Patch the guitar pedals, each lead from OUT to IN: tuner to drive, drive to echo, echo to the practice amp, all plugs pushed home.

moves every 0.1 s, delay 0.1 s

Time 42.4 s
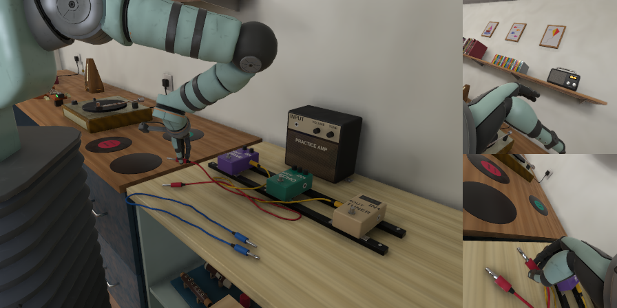C523 R465601475501600501513499599009t513528604i517549605m504549605e510514414 L356518526598514513506541409081t513510603i518411604m503411605e269550450

R500498497499456501500
R500498498500455500500
R500498499500455500500
R500499500500455501500
R500499500499455501500e497501517 Le500499500
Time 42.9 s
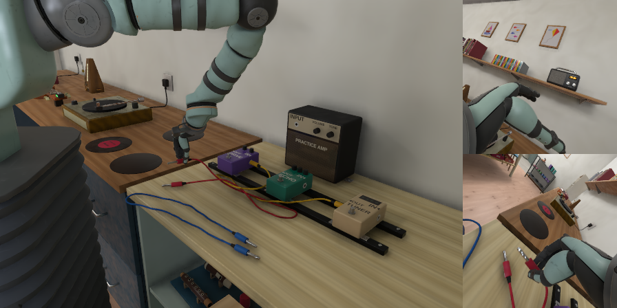C523 R465601474501600500436500577009t513528604i517549605m504548605e510498425 L356518526598514513506541409081t513510603i518411604m503411605e269550450

R500499499499456500500
R501500498499461499500
R500499500500467499500i500490496m500492496
R501498505503476495500
R503497511507483491500
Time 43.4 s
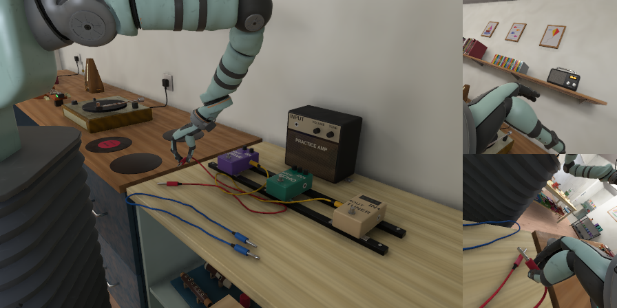C523 R465601475500600500401500511008t513528604i518549605m504548605e508501433 L356518526598514513506541409081t513510603i518411604m503411605e269550450

R506496518508486489500
R509495526508487488500
R512494533507487488500
R515493539506487488500e493502520
R516493541506487487500e491503523
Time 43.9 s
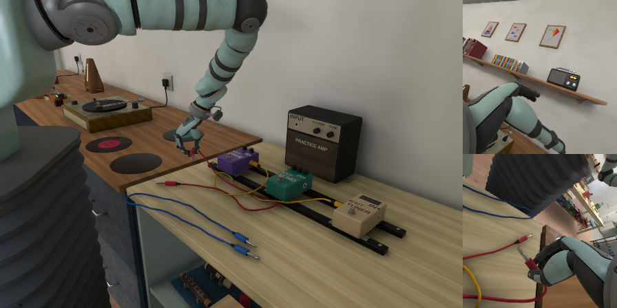C523 R471599487518597516404521484008t513527604i518549605m503548605e506501440 L356518526598514513506541409081t513510603i518411604m503411605e269550450

R516495541506488486500e490506523
R517501540506488486500e488509525
R517508537505488486500
R516517528505488485500
R513524519505488485500
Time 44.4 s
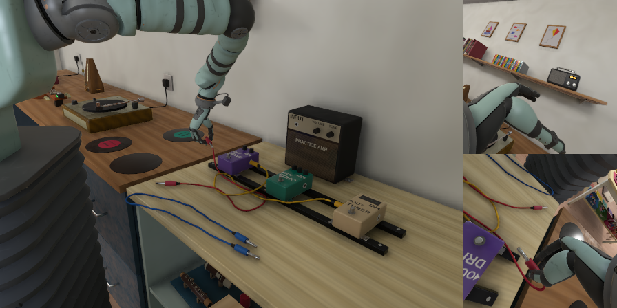C523 R482600510536588531418546465008t513527604i518549605m503548605e501505453 L356518526598514513506541409081t513510603i518411604m503411605e269550450

R509524511504489485500
R505520505504490484500
R503513502503492487500
R501507500502495491500
R500503499501497495500
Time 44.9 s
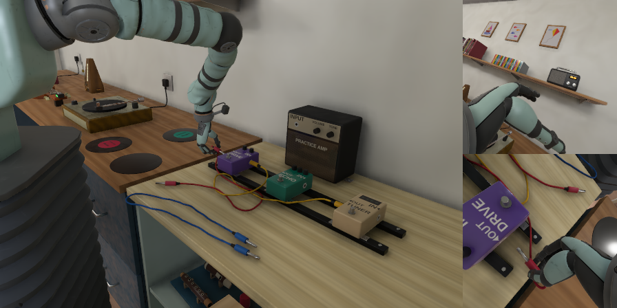C523 R488611518551573545443568454008t513527604i518549605m503548605e495514461 L356518526598514513506541409081t513510603i518411604m503411605e269550450

hold
Ri499489496m501494497
hold
hold
R502499496500498499500
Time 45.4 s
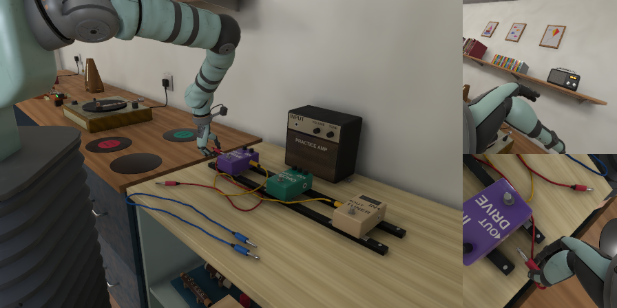C523 R488612518553571547447571453009t513527604i518549605m504548605e494514461 L356518526598514513506541409081t513510603i518411604m503411605e269550450

R505499492499496499500
R507498490499496499500
R508498489499496499500
R507499490499497500500
R506499492
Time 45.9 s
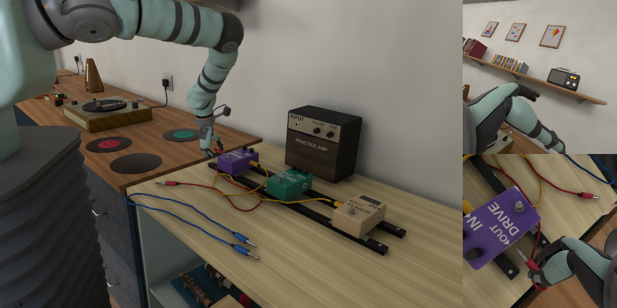C523 R491612514551571549451571449009t513527604i518549605m504548605e496513459 L356518526598514513506541409081t513510603i518411604m503411605e269550450

R505498493
R504498494
hold
R501498498
hold
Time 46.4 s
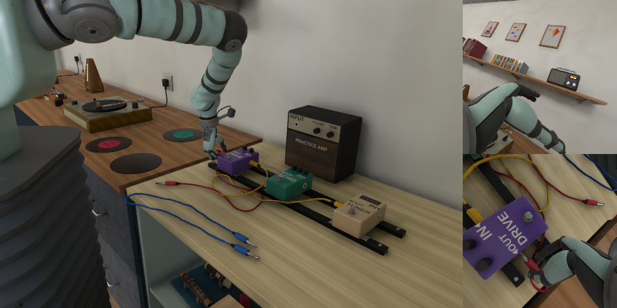C523 R493612511551571549451570448009t513527604i518549605m504548605e498512456 L356518526598514513506541409081t513510603i518411604m503411605e269550450

hold
R501499496t502520493i499487495m500492497
R504499494t503530485i498480490m500489494
R506498492t504534481i498477488m500487493
R507498491t505535481
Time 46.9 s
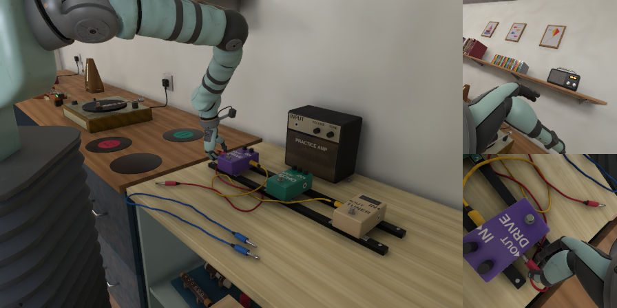C523 R494612510550571549451570448008t513528604i519548605m504548605e498512456 L356518526598514513506541409081t513510603i518411604m503411605e269550450

R508499490i498477488
R507499490i499476487m502486493
R506499492500500499500
hold
hold
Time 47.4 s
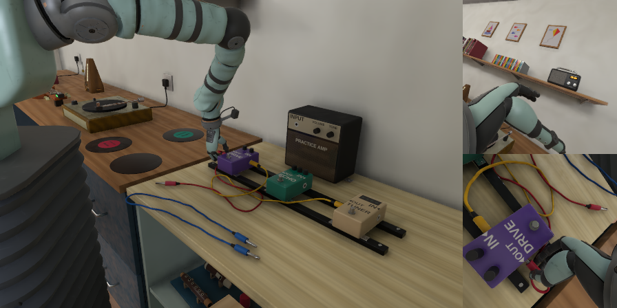C523 R496612508550571550451571448007t511528604i517548605m502548605e500511453 L356518527598514513506541409081t513510603i518411604m503411605e269550450

R502499497t507535482i500476488
R499499500t505527488i500483492m502490495
R500499500t503510497i501496498m501500499
R500499500t502497500i501506500m500507500
R496499503501504501500t502495500i501507500m500508500
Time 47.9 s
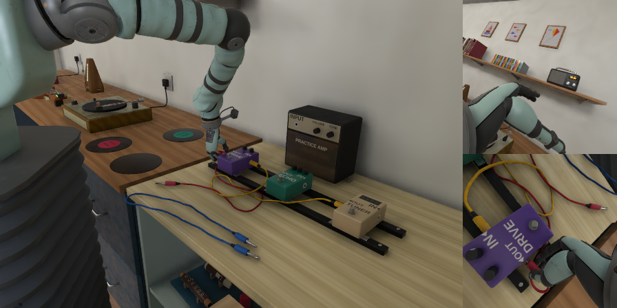C523 R496612508551571549451571449008t511528604i516549605m502549605e499511454 L356518526598514513506541409081t513510603i518411604m503411605e269550450

R493499507502508501500t501495500i501507500m501507500
R495498506501506501500t500496500i501504500m502503500
Rt500498500i500501500m501500500
R499498499500501500500t500500501
Rt500501500
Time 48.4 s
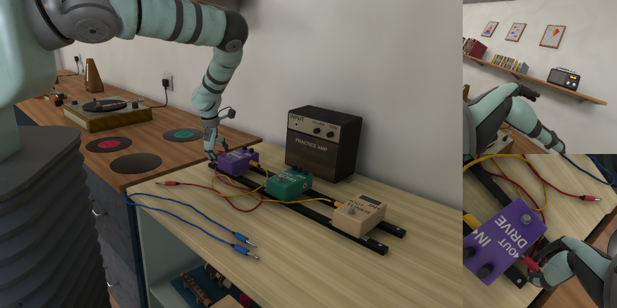C523 R494612511553571546447571453022t513522604i518556605m504556605e498512456 L356518526598514513506541409081t513510603i518411604m503411605e269550450

hold
hold
Rt500505500i500496500m500495500
Rt500504500
Rt500504500i500496500m500495500
R499498499t500504500i500495500m500495500
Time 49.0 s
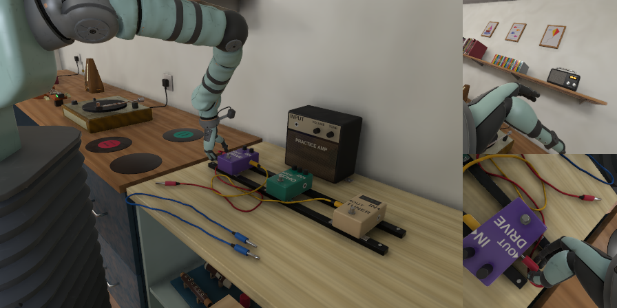C523 R494612511554571546446571454014t513526604i517553605m503552605e498512456 L356518526598514513506541409081t513510603i518411604m503411605e269550450

Rt500499500m500495500
Rm500495500
Rt500501500i500499500m500499500
Rt501515496i500492497m500497498
Rt503527489i499485493m501493496
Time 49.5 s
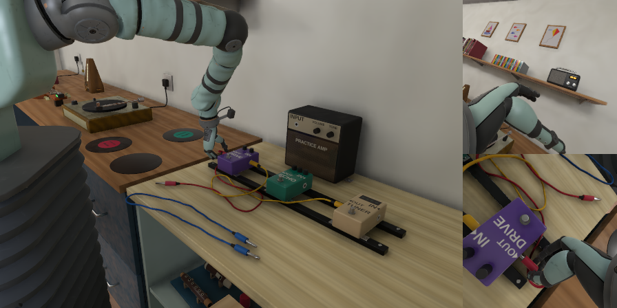C523 R494612511554571546446571454011t513525605i517550606m503547606e498512456 L356518526598514513506541409081t513510603i518411604m503411605e269550450

Rt504533483i499479490m501490494
R501498497
R503498494t504531484m500489494
R505499492
R508499489i500479489
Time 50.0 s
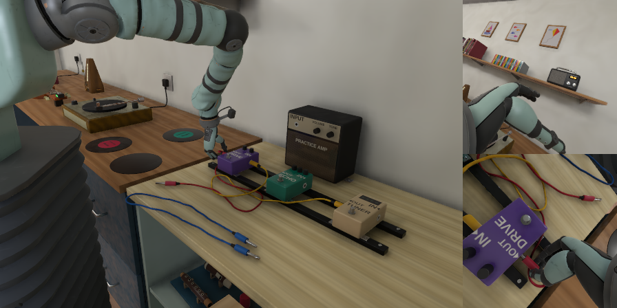C523 R494612510553571546446571454006t512529604i517549605m504547605e498512455 L356518527598514513506541409081t513510603i518411604m503411605e269550450

R510498487
R511499486500499499500
R511499486
hold
hold
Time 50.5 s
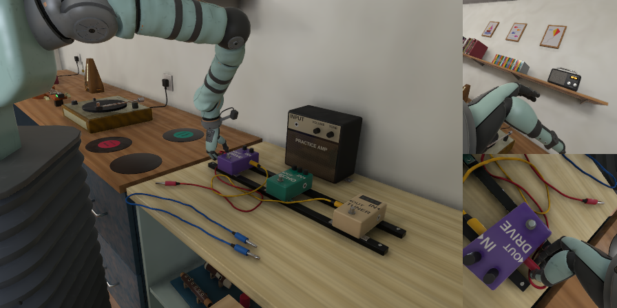C523 R496612508553570548447571454006t510529604i516549605m502547605e500511453 L355518527598514513506541409081t513510603i518411604m503411605e269550449

hold
hold
R508499489t507532483
R509499488
hold
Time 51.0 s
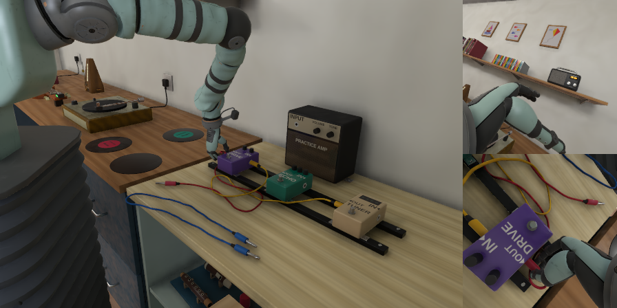C523 R496612508553570548447571454006t510529604i516549605m502547605e500511453 L356518527598514513506541409081t513510603i518411604m503411605e269550449

Rt507533483i500477489m502488494
hold
hold
R509499488
R510499487
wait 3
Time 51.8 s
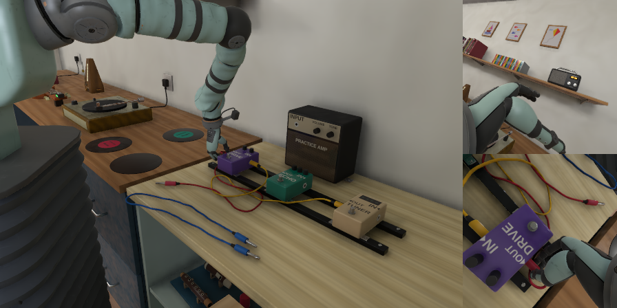C523 R496612508552571548446571454006t510529604i517549605m503547606e501510452 L355518527598514513506541409081t513510603i518411604m503411605e269550449

R504499494m501487493
R499499499t506525490i500484493m501492496
R498499499t503508497i500497498m500502499
R499499499t502495500i500507500m500509500
R496499502t501493500i500508500m500510500
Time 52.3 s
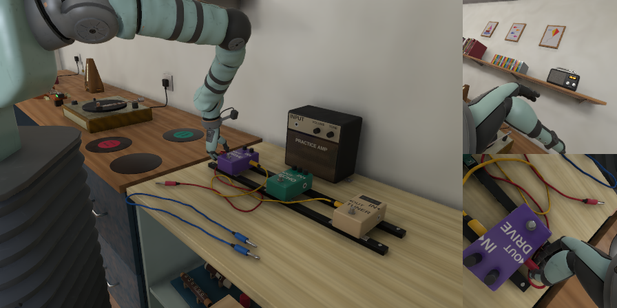C523 R496612508553570547447571454009t512528604i517550605m504548605e500511453 L357518526598514513506541409081t513510603i518411604m503411605e269550450

R493498505t501493500i501508500m500509500
R495498505t501495500i501503500m500504500
Rt500499500m500501500
R499498500i500499500m500499500
hold
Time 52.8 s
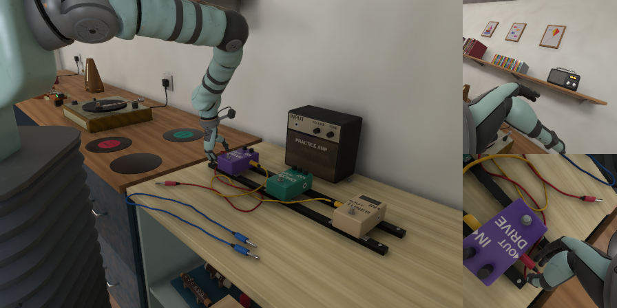C523 R494612510553570547447571453024t513521604i518557605m504557605e498512455 L356518526598514513506541409081t513510603i518411604m503411605e269550450

Rt500501500
hold
hold
R497493497
R494487495500501501500e502489500
R491480491499502504500
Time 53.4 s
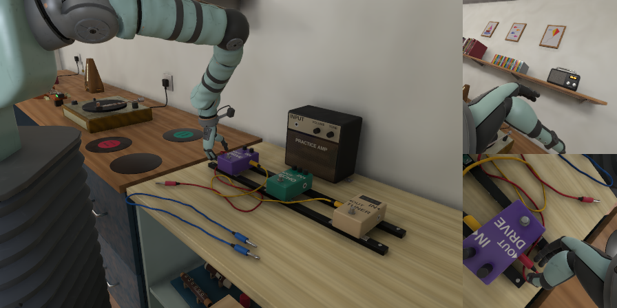C523 R493610510553571547447571454022t513522604i518556605m504557605e499511455 L356518526598514513506541409081t513510603i518411604m503411605e269550450

R488474487498504508500
R481473481496507513500
R475476474495508515500
R471484469494509516500
R469491467493510516500
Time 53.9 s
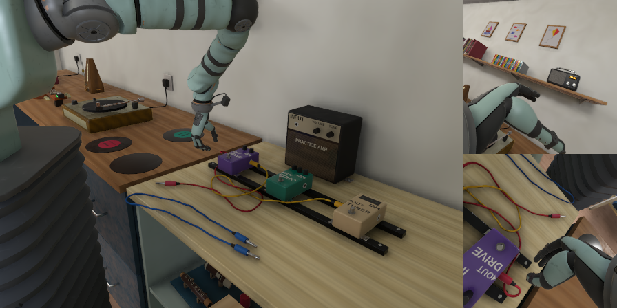C523 R483598500542583537429556457022t513522604i518556605m504557605e503501449 L356518526598514513506541409081t513510603i518411604m503411605e269550450

R469497466493510516500
R469501466493510515500
R469505467492511515500
R470509468492511515500
R476513473492511514500
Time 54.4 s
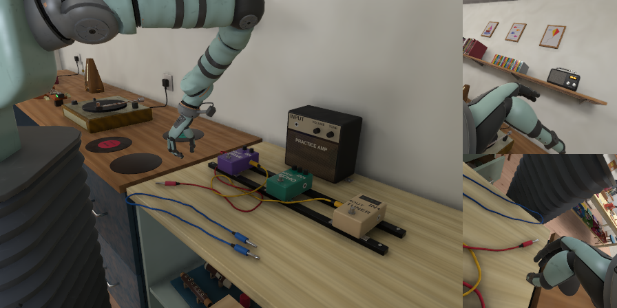C523 R465600481522596519409527468022t513522604i518556605m504557605e506499442 L356518526598514513506541409081t513510603i518411604m503411605e269550450

R481515479491511513500
R486513485490511513500
R492508491491512512500
R496503495495520507500
R499500498499530502500
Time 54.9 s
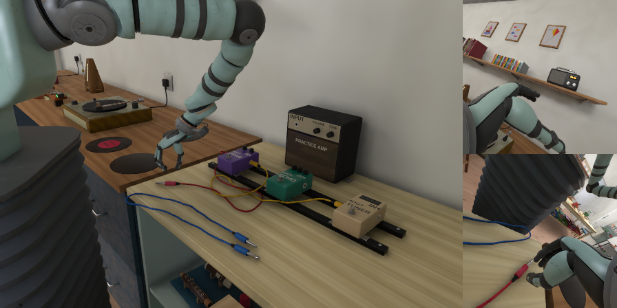C523 R456607473501600501401501489022t513522604i518556605m504557605e506507440 L356518526598514513506541409081t513510603i518411604m503411605e269550450

R499499499500538500500e505490487
R499498499500544500500
R499498499501547501500
R499498499501547501500e499494503
R499498500501547500500
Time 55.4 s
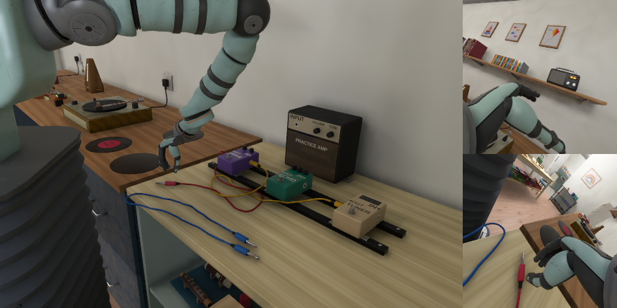C523 R456607472499600500423499564022t513522604i518556605m504557605e508503435 L356518526598514513506541409081t513510603i518411604m503411605e269550450

R500499500500546499500
R500499499500541499500e499515501
R500499498500536499500
R499499498500528500500
R499498499501519500500
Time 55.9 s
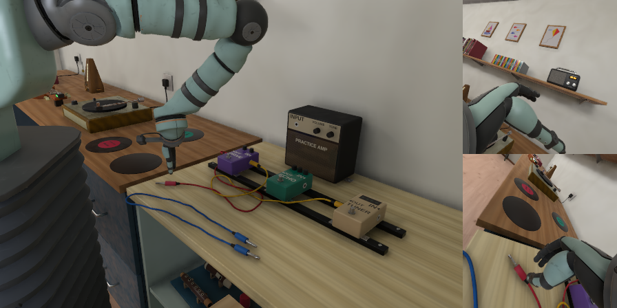C523 R456607472500600499491501600022t513522604i518556605m504557605e507507436 L356518526598514513506541409081t513510603i518411604m503411605e269550450

R499498500501509499500
hold
R499499500500500500500
hold
hold
R500503499
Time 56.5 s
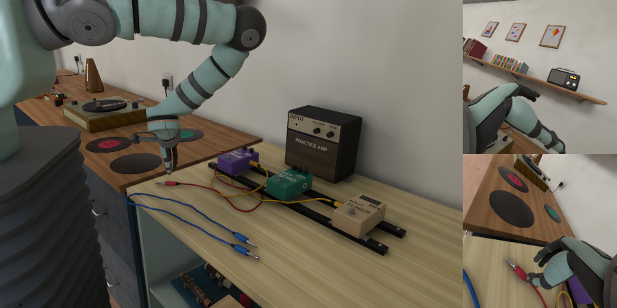C523 R456607472500600500503500600022t513522604i518556605m504557605e506510438 L356518526598514513506541409081t513510603i518411604m503411605e269550450

R500508500501501500500
R500514500
R500518500500501500500
R500518499
R500515499
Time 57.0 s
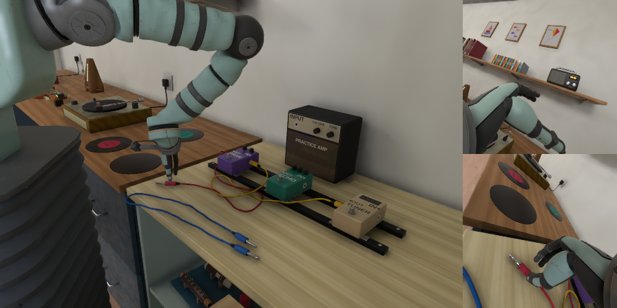C523 R456613472500600500505500600022t513522604i518556605m504557605e505516439 L356518526598514513506541409081t513510603i518411604m503411605e269550450

R499510499
R499507499
hold
hold
hold
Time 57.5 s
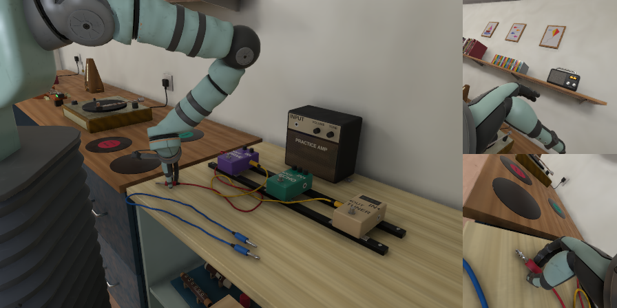C523 R456619472500600500505500600022t512522604i518557605m504557605e504520440 L356518526598514513506541409081t513510603i518411604m503411605e269550450

hold
Rt500504500i500496500m500496500
hold
Ri500496500m500495500
Rt501505500i500495500m500495500
Rt501505500i500495500m500495500
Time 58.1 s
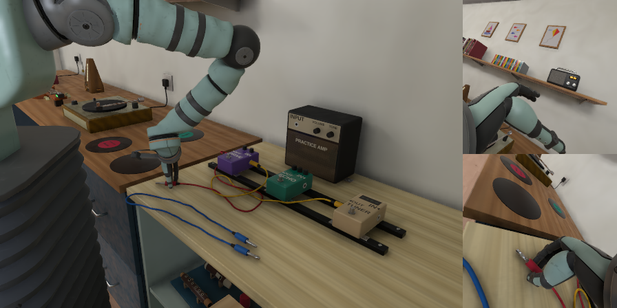C523 R456618472500600500505500600017t512523605i518553605m504552605e504520440 L356518526598514513506541409081t513510603i518411604m503411605e269550450

Rt501506500i500495500m500495500
Rt501507500i500495500m500495500
Rt501503500i500494500m500495500
Rt501507498i500497499m500499499
Rt502513496i499494497m500498498
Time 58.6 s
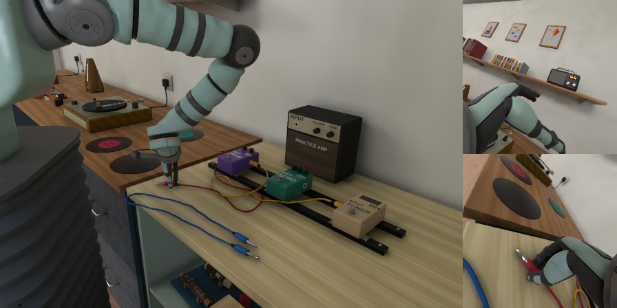C523 R456618472500600500505500600011t512523606i518547606m504546606e504520440 L356518526598514513506541409081t513510603i518411604m503411605e269550450

Rt502520493i499492495m500497497
Ri499492496m500496498
Rt502520494i499491497m500495498
hold
Rt502518494i500489496
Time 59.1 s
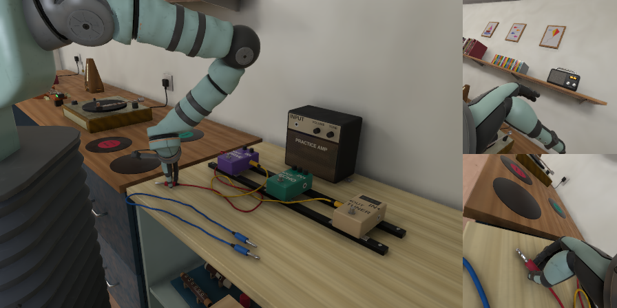C523 R456618472500600500505500600009t512526605i517548605m503547605e504520440 L356518526598514513506541409081t513510603i518411604m503411605e269550450

Ri500490496
hold
R501497500
R501489500
R501477499502502499500
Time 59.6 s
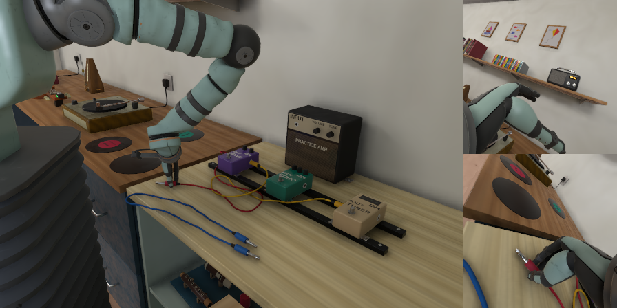C523 R456618472500600500505500600009t512526605i518547605m503547605e504520440 L356518526598514513506541409081t513510603i518411604m503411605e269550450

R502467497503504497500
R511465494504506496500
R526468489505509496500
R539477486506510495500
R547487484506510495500
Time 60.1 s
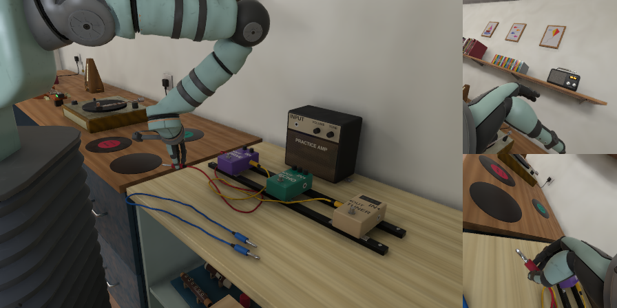C523 R464602469506600506516493598009t512526605i518547605m503547605e508508434 L356518526598514513506541409081t513510603i518411604m503411605e269550450

R550494483506511495500
R550496482506511495500
R549496482507510495500
R549496483507510495500
R549496483507510495500
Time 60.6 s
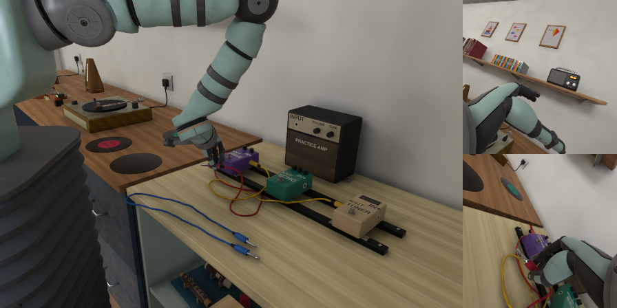C523 R492599460517597516534479592009t512526605i518547605m503547605e510497423 L356518526598514513506541409081t513510603i518411604m503411605e269550450

R549496483507510496500
R549496483508510496500
R549496483508510496500
R549496482508510496500
R548496482508510496500
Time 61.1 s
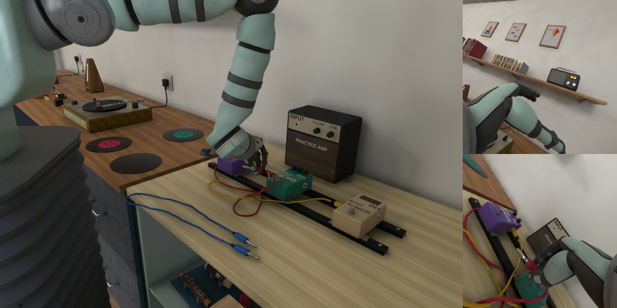C523 R521597451528593525548464580009t512526605i518547605m503547605e510494418 L356518526598514513506541409081t513510603i518411604m503411605e269550450

R548496483508510496500
R549496483509510497500
R548498483509509497500e501516502
R548502484509509497500
R543510488508509497500
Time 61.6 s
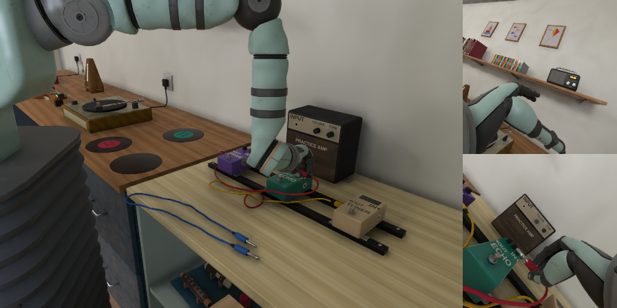C523 R548597441538586535558449563009t512526605i518548605m503547605e510499417 L356518526598514513506541409081t513510603i518411604m503411605e269550450

R533521493506507498500
R520527498504504498500m501493497
R509525501
R503519503
R500512502
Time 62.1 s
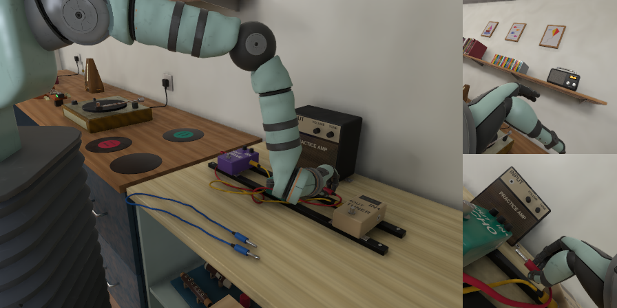C523 R562609440543582539561442554009t512526605i518548605m504547605e509517418 L357518526598514513506541409081t513510603i518411604m503411605e269550450

R499506500
R499502500500501500500
hold
hold
hold
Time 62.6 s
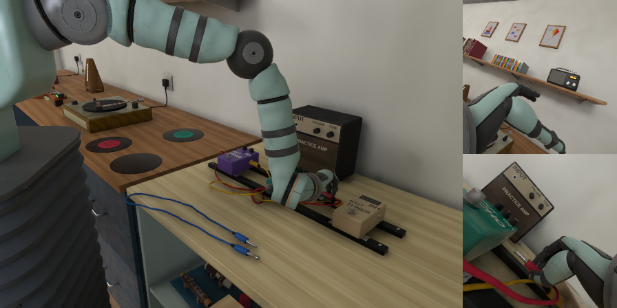C523 R562611440544582538562442553009t512526605i518548605m504547605e508521418 L356518526598514513506541409081t513510603i518411604m503411605e269550450

hold
hold
R498499501501498501500
R497499503501497501500
R495500504502495502500
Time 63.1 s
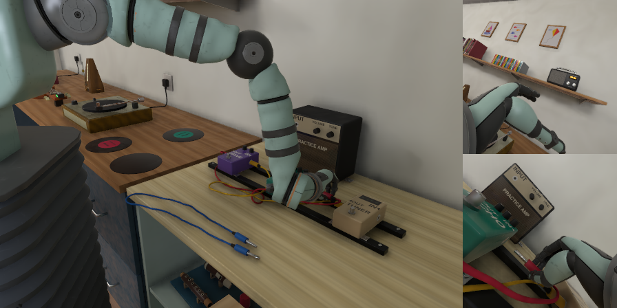C523 R562611440542582539561442554009t512526605i518548605m504547605e508521418 L356518526598514513506541409081t513510603i518411604m503411605e269550450

R494499506503493503500
R494498506503494502500
R494498505502496501500
R494498505
R494498505501499500500
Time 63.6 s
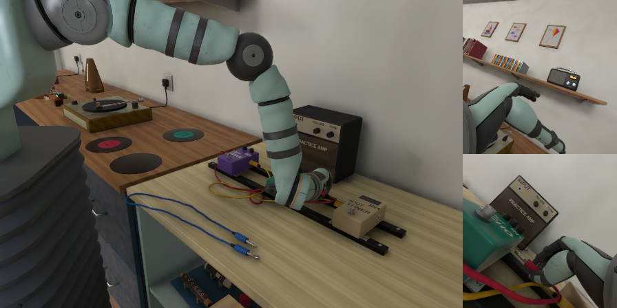C523 R559612444536582546558442557009t512526605i518548605m504547605e508522418 L356518526598514513506541409081t513510603i518411604m503411605e269550450

R495498505
R495498504
hold
hold
R499498500
hold
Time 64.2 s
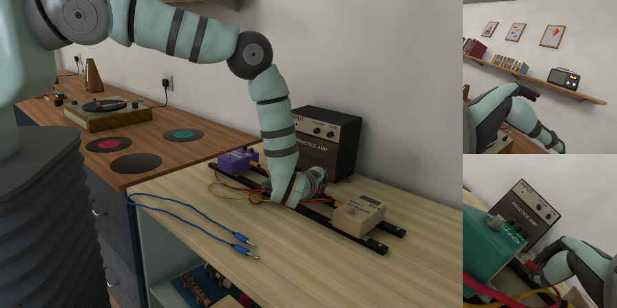C523 R557612446535581546558442557009t512526605i518548605m504547605e508522418 L356518526598514513506541409081t513510603i518411604m503411605e269550450

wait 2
R497498502t504527489i499483493m500491496
R494498505t505536481i498477488m500488493
R493498506t506537480i500477487m500487493
R492498507i501477487
R491498508
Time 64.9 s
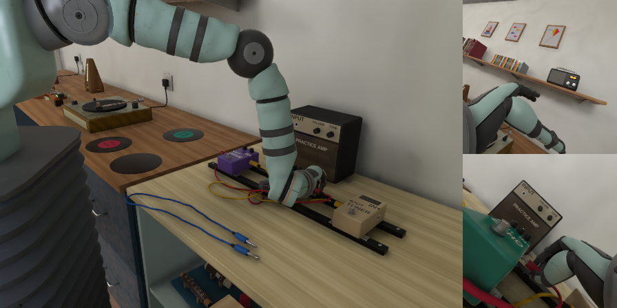C523 R556611448536581546558442557007t510527604i517547605m500547605e508521419 L357518526598514513506541409081t513510603i518411604m503411605e269550450

R492499508
R493499506
hold
hold
hold
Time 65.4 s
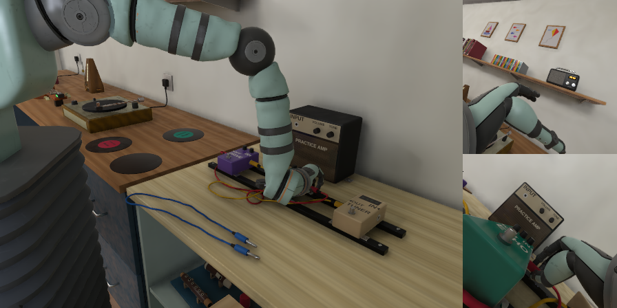C523 R554611449536581546558442557007t510527604i517547605m500547605e508520419 L357517526598514513506541409081t513510603i518411604m503411605e269549450

R498499502t506529488i499482492m504489495
R500499499t502511497i500494498m501497499e499503503
Rt499500500i499501500m499500500
R499500500499501500500t498499500i498501500m498501500
R502500496497506498500t499499499i499502499m499502499
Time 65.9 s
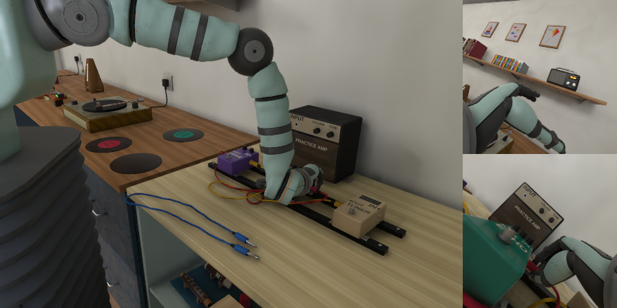C523 R554611449536581546558442557010t510525605i517548606m501547605e508520420 L356518526598514513506541409081t513510603i518411604m503411605e268550450

R505500492496510496500t500498499i500502499m499502499
R504500493497508497500t500495500i500506500m499507500
Rt501496500i501507500m501507500
Rt502499500i501505500
Rt502502500i501502500m502502500
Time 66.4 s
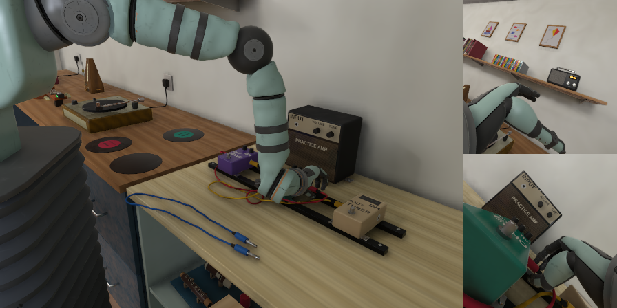C523 R556612447543582538562442553020t510521604i517554605m500554605e508520421 L356518526598514513506541409081t513510603i518411604m503411605e269550450

Rt502502500m502500500
hold
Rm502500500
hold
hold
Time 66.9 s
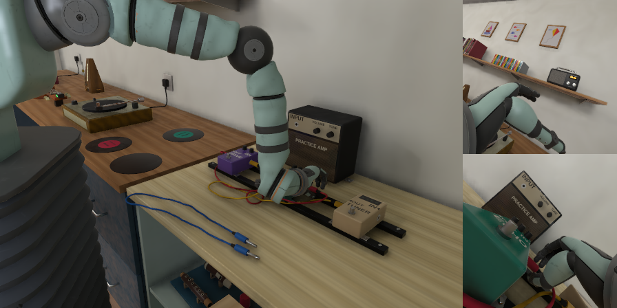C523 R556612447543582538562442553021t512523604i518556605m503556605e508520421 L356518526598514513506541409081t513510603i518411604m503411605e269550450

R499497499
R498496499499500500500
hold
hold
R499498500
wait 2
